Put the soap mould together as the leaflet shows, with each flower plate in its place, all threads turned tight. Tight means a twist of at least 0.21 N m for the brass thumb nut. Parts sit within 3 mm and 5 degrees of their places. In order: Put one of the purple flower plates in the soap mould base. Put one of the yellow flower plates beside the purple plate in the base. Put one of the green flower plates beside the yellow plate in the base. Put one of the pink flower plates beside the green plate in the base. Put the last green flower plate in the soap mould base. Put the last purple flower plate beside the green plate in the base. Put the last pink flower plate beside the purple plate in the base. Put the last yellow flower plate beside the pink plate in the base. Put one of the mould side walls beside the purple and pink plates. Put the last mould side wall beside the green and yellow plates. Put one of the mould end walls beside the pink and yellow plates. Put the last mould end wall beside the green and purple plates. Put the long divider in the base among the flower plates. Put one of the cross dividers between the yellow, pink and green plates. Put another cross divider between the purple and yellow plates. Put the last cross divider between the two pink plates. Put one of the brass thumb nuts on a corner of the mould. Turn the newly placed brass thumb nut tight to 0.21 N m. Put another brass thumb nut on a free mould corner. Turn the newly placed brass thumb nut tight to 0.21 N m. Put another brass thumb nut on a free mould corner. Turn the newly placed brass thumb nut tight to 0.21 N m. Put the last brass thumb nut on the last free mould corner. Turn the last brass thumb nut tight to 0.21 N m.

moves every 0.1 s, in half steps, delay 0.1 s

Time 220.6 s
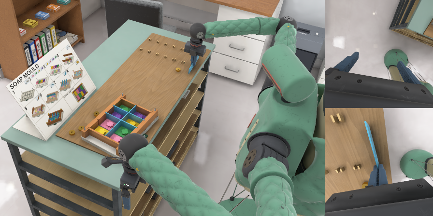C543 R558816676500600500592500461002e682762698 L490760422500600500532500595110e579706333

hold
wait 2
R500490498
R500478498
R500454498
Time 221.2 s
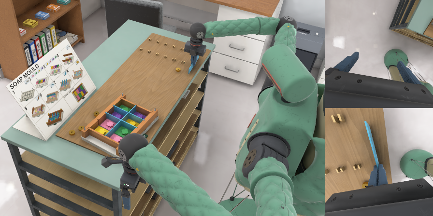C543 R558815676500600500592500461002e682762698 L490760422500600500532500595110e579706333

R498430494502498500500
R489414477502494498500
R474414457500488498500
R451434428500478500500e415480518
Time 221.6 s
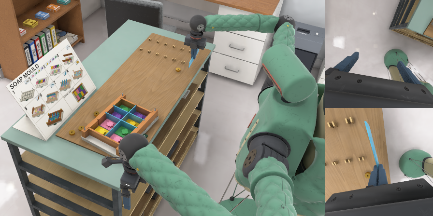C543 R556801674500600500593500464002e680761699 L490760422500600500532500595110e579706333

R436462405500472500500e395474519
R429482391500468500500e377470516
R425492386500468500500e371472514
R427496388502468500500e367474508
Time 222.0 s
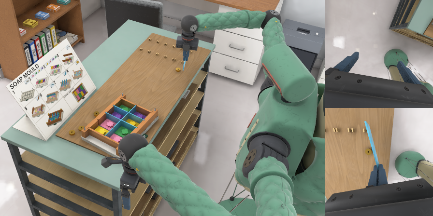C543 R543794654500600501599500484002e660756703 L489760422500600500532500595110e579705333

R427496386500468500500e362474502
R429498389500468500500e360476493
R427498388500468502500e359478485
R425498386500466502500e355478477
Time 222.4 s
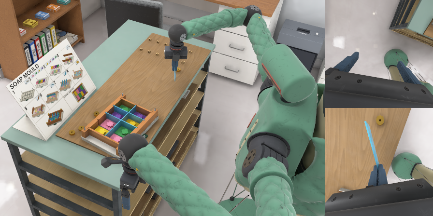C543 R527794631500600502600499506002e633751703 L489760422500600500532500595110e579706333

R427498388500468500500e355482469
R427498388500468500500e354484459
R425498388500468502500e356488451
R425496388500468502500e362486446
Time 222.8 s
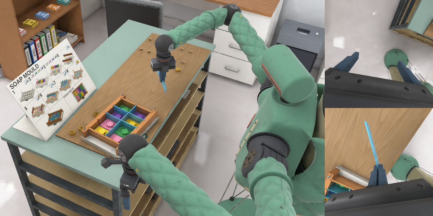C543 R511794608500600502596499530002e603746697 L489760422500600500532500595110e579706333

R427498388500466502500e367486438
R427498388500466502500
R427498390500468502500
R427498390500468502500
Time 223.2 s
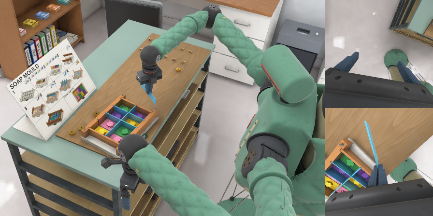C543 R495794584499600502586499551002e576743685 L489760422500600500532500595110e580706333

R427496388500468502500e384496413
R427496390500468502500e392494409
R427496388500468502500e396498403
R429498393500468502500e404506401
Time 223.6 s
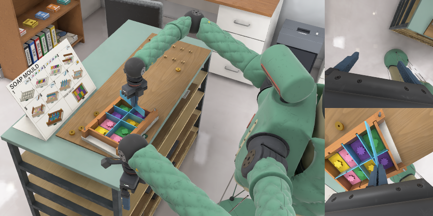C543 R479794561498600502572499570002e553742667 L489760422500600500532500595110e580705333

R431498395500468502500e411504398
R440498409500472502500
R451498428500478502500
R472506461500488502500
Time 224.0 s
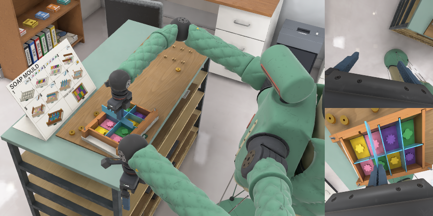C543 R466795540498600502556499583002e535741648 L489760422500600500532500595110e580705333

R489514483500494502500
R500520498
R502520502
R502512502
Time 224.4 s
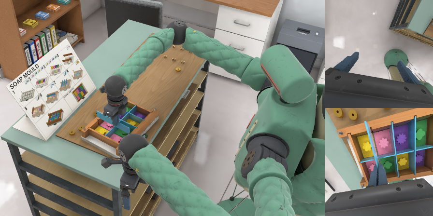C543 R463798536497600502552500586002e531743643 L490760422500600500532500595110e580705333

hold
hold
hold
hold
hold
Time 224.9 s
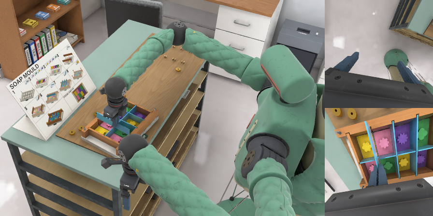C543 R463799536497600502552500585002e531744643 L489760422500600500532500595110e580705333

R504498502
R506498504
hold
hold
R502496502
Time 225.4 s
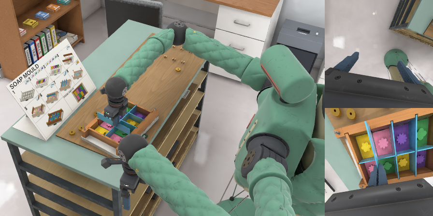C543 R463800537497600502552500585002e531744643 L489760422500600500532500595110e580705333

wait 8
R502498500
R502500498
R500502498
hold
R502502502
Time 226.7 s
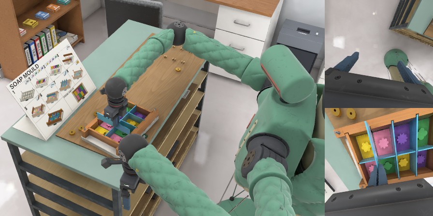C543 R463800536497600502552500585002e531745643 L489760422500600500532500595110e580705333

R504502502
R504504502
R502502500
R504502500500500498500
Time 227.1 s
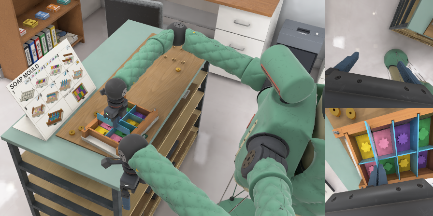C543 R463801536497600502552500585002e531745643 L489760422500600500532500595110e580705333

hold
R504500500498500498500
R504500500498500498500
R502500502498500498500
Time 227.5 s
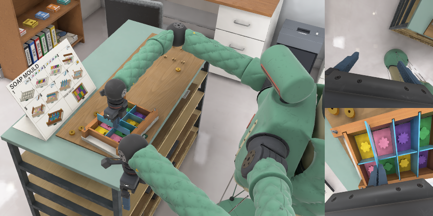C543 R463802536498600502552499585002e531746643 L489760422500600500532500595110e580705333

R502498502498500498500
R502502502498500498500
R502504500498500498500
R502508502
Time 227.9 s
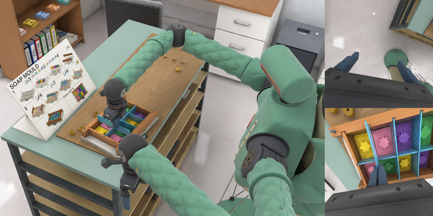C543 R463803536500600501552500585002e531747643 L489760422500600500532500595110e580705333

R502508502
R502508502
R502508500
R504508500
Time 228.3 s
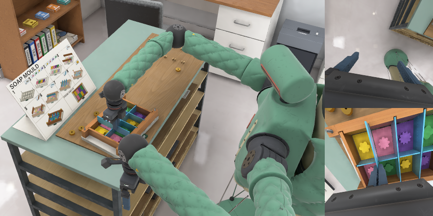C543 R463805536500600500552500585002e531748643 L489760422500600500532500595110e580705333

R504510500
R502510502
R502508502
R502508502
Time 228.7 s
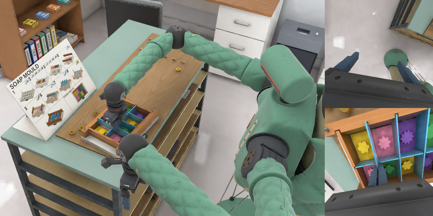C543 R463807536500600500552500585002e531750643 L489760422500600500532500595110e580705333

R502508500
R502508500
R502508502
R504506502
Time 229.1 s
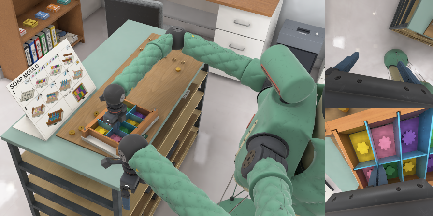C543 R463810536500600500552500585002e530751643 L489760422500600500532500595110e580705333

hold
R502496500
hold
hold
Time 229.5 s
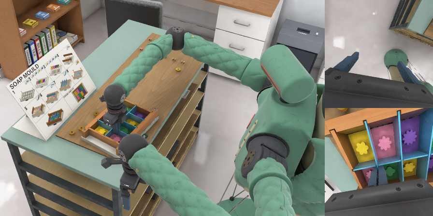C543 R463810536500600500552500585002e530752643 L490760422500600500532500595110e580705333

hold
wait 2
R504498502500500500511
hold
hold
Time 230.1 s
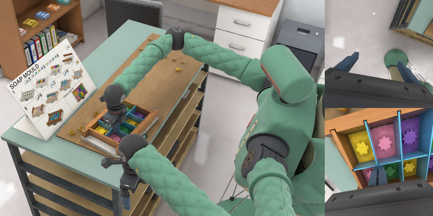C543 R463810536500600500552500585006e530752643 L489760422500600500532500595110e580705333

hold
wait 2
R502486500
R502476500
R502460502
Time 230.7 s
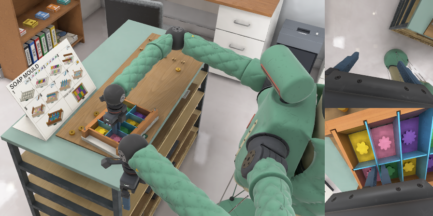C543 R463809536501600500552500585013e530751643 L489760422500600500532500595110e580705333

R498452504500498500527
R478462507500490500500
R453480514500482500500
R419494522500470500500
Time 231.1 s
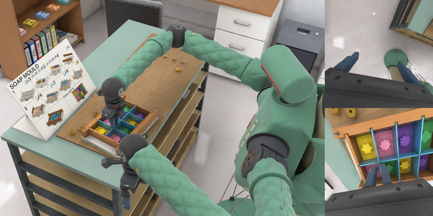C543 R460802537501600500548500588026e530748642 L490760422500600500532500595110e580705333

R393498529500458500500
R378498532500452502500
R378498534500454502500
R395496529500460502500
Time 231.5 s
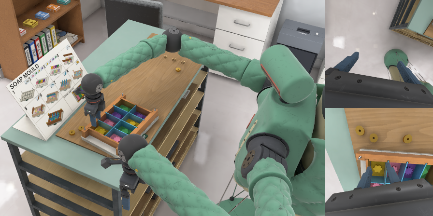C543 R437802543501600500521500598040e526749635 L489760422500600500532500595110e580705333

R417498524500466502500
R451510516500478502500
R478524509
R496530502
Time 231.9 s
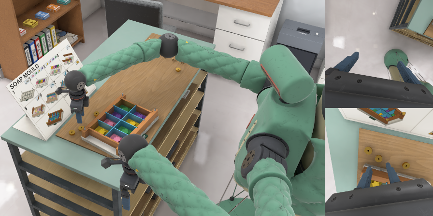C543 R422804547501600500500500600040e521751627 L489760422500600500532500595110e580705333

R502524500
R504512500
R502502500
hold
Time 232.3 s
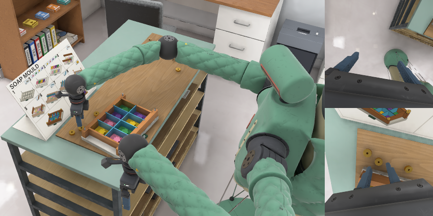C543 R421808547501600500500500600040e521754626 L489760422500600500532500595110e580705333

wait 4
R502500502
R502506502
R502522502500498502500
R504536500
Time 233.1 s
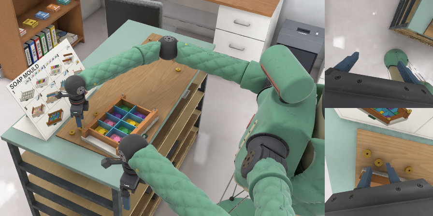C543 R421810547500600500500500600040e521754626 L489760422500600500532500595110e580705333

R504542500500500500500
R502540500
R502528502
R502514502
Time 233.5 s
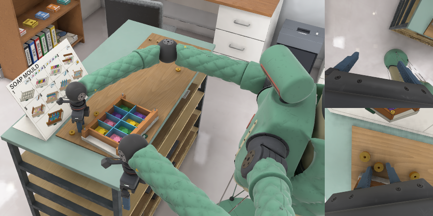C543 R421819547500600500500500600040e521759626 L489760422500600500532500595110e580705333

hold
R504498500
hold
hold
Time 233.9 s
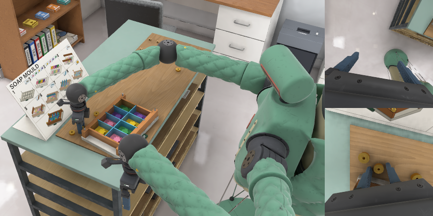C543 R421820547500600500500500600040e521760626 L489760422500600500532500595110e580705333

R502498502500500500460
hold
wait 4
R502496500
hold
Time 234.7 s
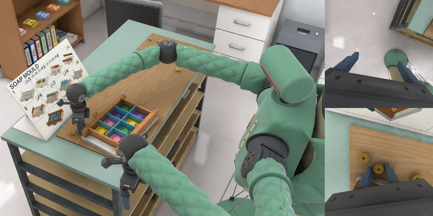C543 R421820547500600500500500600028e521760626 L489760422500600500532500595110e580705333

hold
hold
R502488502
R502474502
R504446502
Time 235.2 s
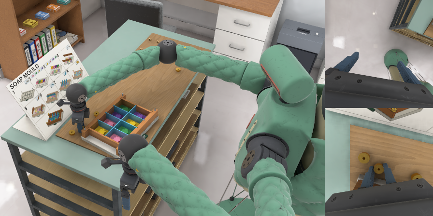C543 R421820547500600500500500600027e521760626 L489760422500600500532500595110e580705333

R504420498e497458486
R511408486500494500500e493454480
R517412471500486500500
R531440445500474500500
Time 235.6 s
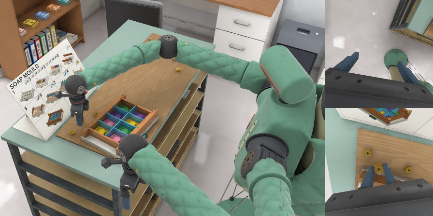C543 R422806546500600500498500600027e521752626 L489760422500600500532500595110e580706333

R537470434500468500500
R531488445500474500500
R517496473500486500500
R508506490500494500500
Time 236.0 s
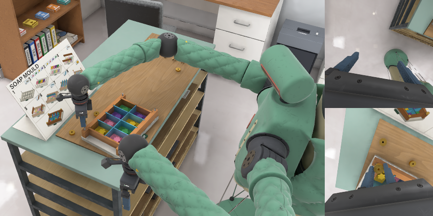C543 R428798535500600500480500598027e520748622 L489760422500600500532500595110e580705333

R504514498
R502510500
hold
hold
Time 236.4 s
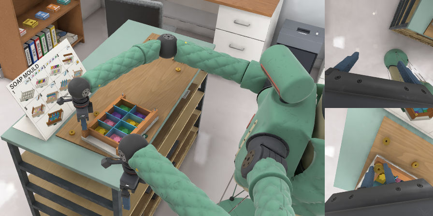C543 R428800533500600500477500597027e519749622 L489760422500600500532500595110e580705333

R504496502
hold
hold
hold
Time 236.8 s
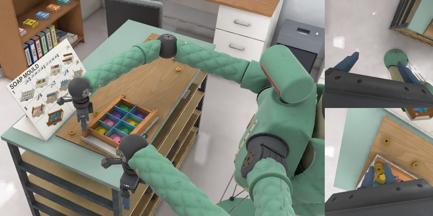C543 R428800533500600500477500597027e519749622 L489760422500600500532500595110e580705333

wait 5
R504498500
R504500500
R502502500
R502502502
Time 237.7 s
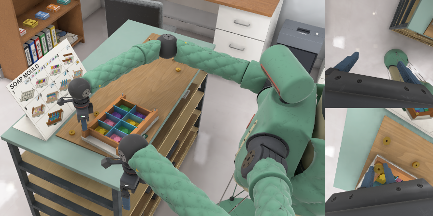C543 R429801533500600500477500597027e519749622 L489760422500600500532500595110e580705333

R502504502
R504506502
R504508500
R502506500
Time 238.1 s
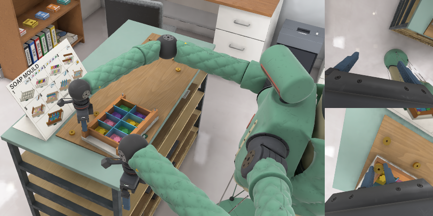C543 R429803533500600500477500597027e519750622 L489760422500600500532500595110e580705333

R502506500
R502504502
hold
R502496502
hold
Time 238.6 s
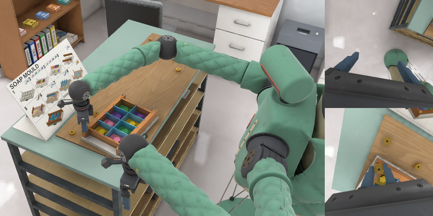C543 R428804533500600500477500597027e519751622 L489760422500600500532500595110e580705333

hold
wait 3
R504496502500544500500
R504496502500588502500
R502496500500610502500
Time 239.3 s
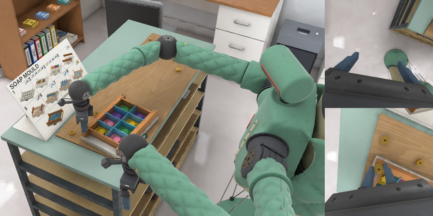C543 R428804533500600500496500600027e519751622 L489760422500600500532500595110e580705333

R502496500500614500500
R502496500500616500500
R502496502500616502500
R502496502500618502500
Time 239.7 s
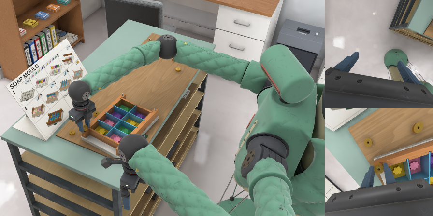C543 R428804533500600501571499571027e519750622 L489760422500600500532500595110e580705333

R502496502500616502500
R502496502500616502500e495492486
R502496500500620502500
R502496500500618502500
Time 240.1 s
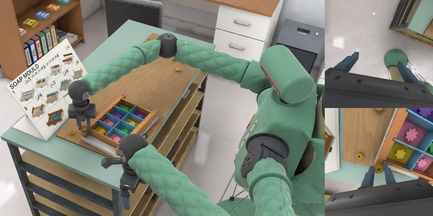C543 R428804533501600500600499496027e519748622 L489760422500600500532500595110e580705333

R502496500500620502500
R502496502500618502500
R502496502500616502500
R502496502500620502500
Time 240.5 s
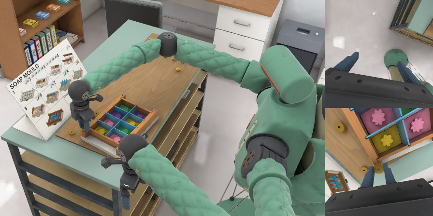C543 R428804533501600500564499423027e519747622 L489760422500600500532500595110e580705333

R502498502502620502500
R502498502502618502500
R502498502502616502500
R502498502500620502500
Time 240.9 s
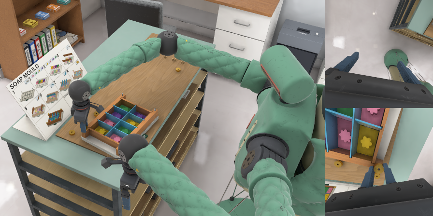C543 R428804533500600500485500401027e520745622 L490760422500600500532500595110e580705333

R502498502500618502500e495488486
R502498502500618500500
R502498502500618500500
R502498502500618500500
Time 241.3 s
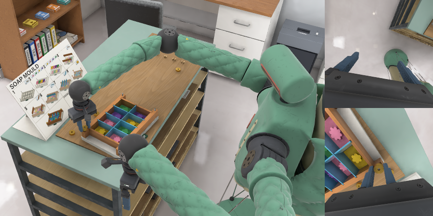C543 R428804533500600500416500445027e520742621 L490760422500600500532500595110e580705333

R502498502500618500500
R502498502500606500500
R502498502500592500510
R502498502500566500508
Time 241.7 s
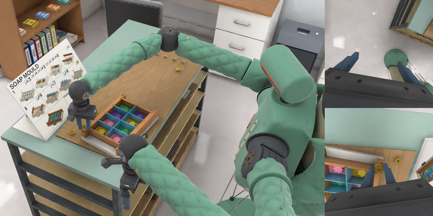C543 R428804533500600500402500521027e520739621 L489760422500600500532500595110e580705333

R504496502500542500500
R504496500500522500500
hold
hold
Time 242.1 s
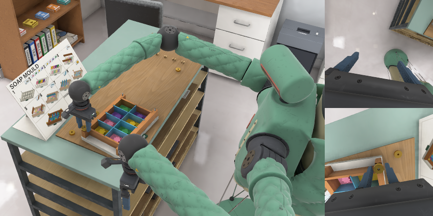C543 R428804533500600500411500547035e520737621 L489760422500600500532500595110e580705333

hold
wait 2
R502496502500456500500
R504496502500410500500
R504496502500388500500
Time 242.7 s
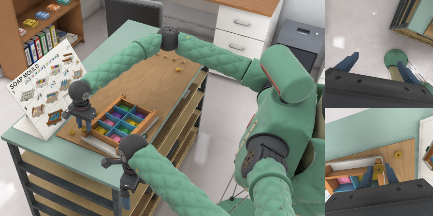C543 R428804533500600500407500537035e520738620 L489760422500600500532500595110e580705333

R502496500500386502500
R502496500500388500500
R502498500500388500500
R502498500500388500500
